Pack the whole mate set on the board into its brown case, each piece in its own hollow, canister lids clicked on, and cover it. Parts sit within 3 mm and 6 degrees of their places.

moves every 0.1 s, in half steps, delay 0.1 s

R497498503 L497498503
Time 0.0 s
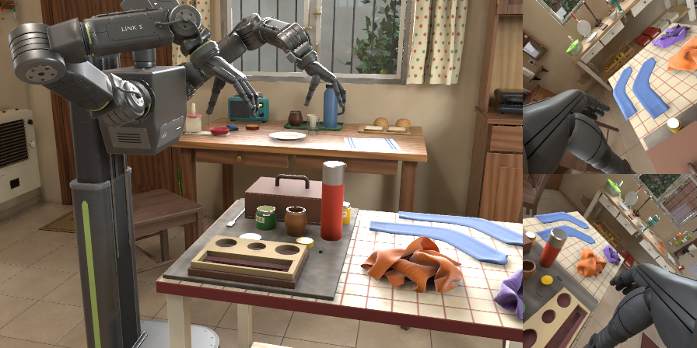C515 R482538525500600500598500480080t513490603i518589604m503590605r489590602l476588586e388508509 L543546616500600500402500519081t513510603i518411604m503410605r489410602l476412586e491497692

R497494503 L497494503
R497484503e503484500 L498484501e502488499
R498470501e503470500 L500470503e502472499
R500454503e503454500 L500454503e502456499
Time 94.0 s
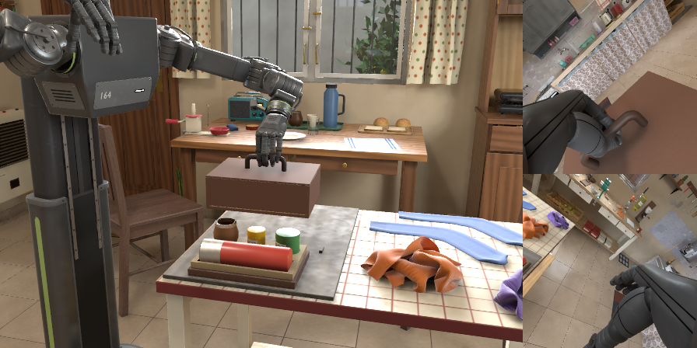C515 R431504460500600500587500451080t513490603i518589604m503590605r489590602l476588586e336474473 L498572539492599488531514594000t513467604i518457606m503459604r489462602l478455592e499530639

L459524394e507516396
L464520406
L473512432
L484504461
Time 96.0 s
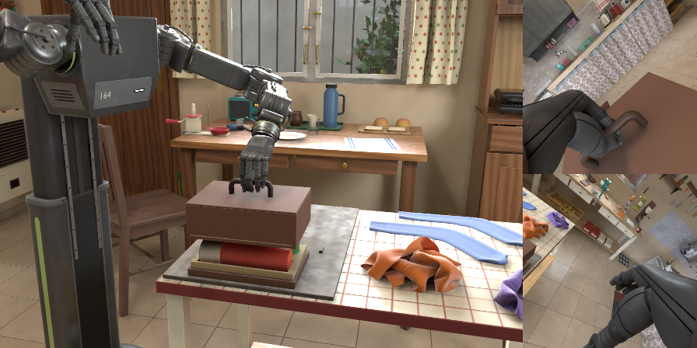C515 R431504460500600500587500451080t513490603i518589604m503590605r489590602l476588586e336474473 L491582521492599487533515593000t513467604i518457606m503459604r489462602l477455591e498536621

L498552504
L500546503
L500538503
L500522503
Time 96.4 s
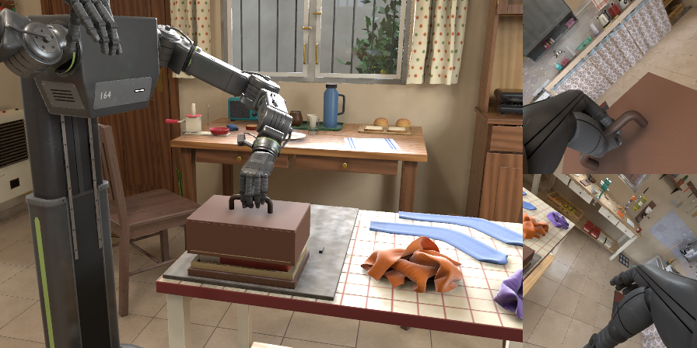C515 R431504460500600500587500451080t513490603i518589604m503590605r489590602l476588586e336474473 L491590521491599487534516593000t513467604i518457606m503459604r489462602l477455591e497540621

L498510504
hold
hold
hold
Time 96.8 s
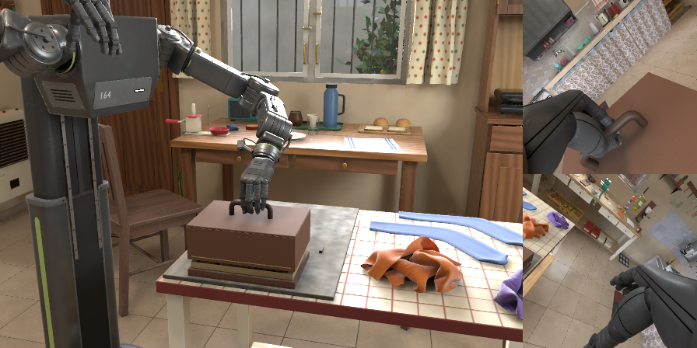C515 R431504460500600500587500451080t513490603i518589604m503590605r489590602l476588586e336474473 L491592521491599487534515593000t513467604i518457606m503459604r489462602l477455591e496542620

L500500503499498498500
L501504502497498500500
L501512502
L500518503
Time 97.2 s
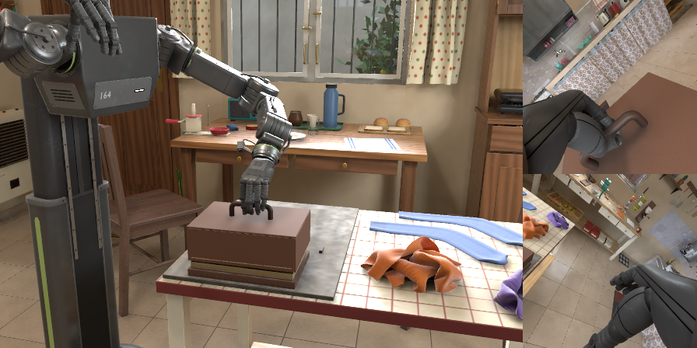C515 R431504459500600500587500451080t513490603i518589604m503590605r489590602l476588586e336474473 L491593521491599486533516593000t513467604i518457606m503459604r489462602l477455591e496542620

L498526504
L497528503
hold
L498508501
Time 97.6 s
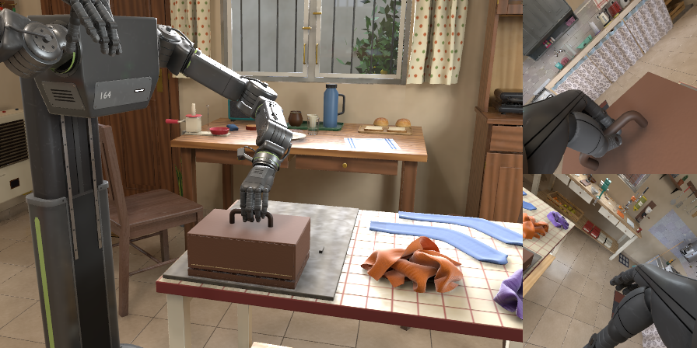C515 R431504459500600500587500451080t513490603i518589604m503590605r489590602l476588586e336474473 L491598521491599486533516593000t513467604i518457606m503459604r489462602l477455591e494545620

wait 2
Lt500493498i499505498l501500500
Lt500498499i500502499l501500500
Lt500501500i500499500m500499500r500499500l500499500
Lt500501500m500498500r500498500
Lt500502500i500498500m500497500r500497500l500498500
Lt500502500i500497500m500497500r500497500l500497500
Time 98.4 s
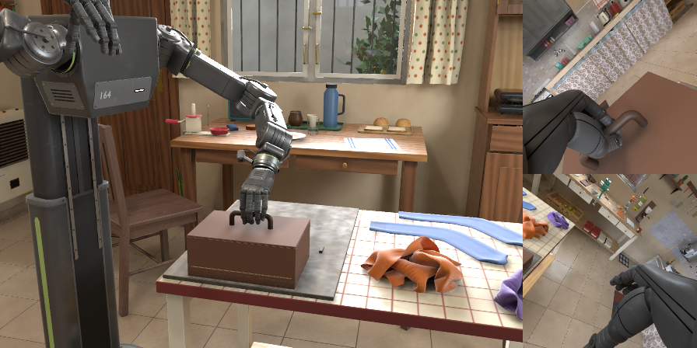C515 R431504460500600500587500451080t513490603i518589604m503590605r489590602l476588586e336474473 L491598520491599486533516593000t513469604i518456606m503458604r489460602l477454591e494545620

Lt500506500i500492500m500492501r500493500l499493500
Lt500512500i500487500m500487501r499483500l500492500
Lt500516501i500483500m500486501r500479500l499485501
Lt500511501m500486501l500489501
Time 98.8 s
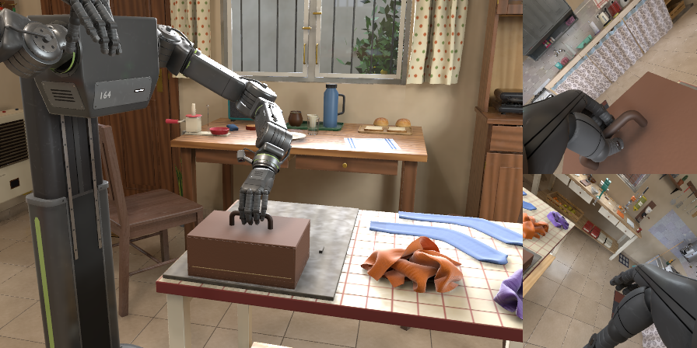C515 R431504460500600500587500451080t513490603i518589604m503590605r489590602l476588586e336474473 L491598521491599486533516593018t513477604i518446605m503448605r489448602l477446591e494545620

Lt500505500l500490500
hold
hold
hold
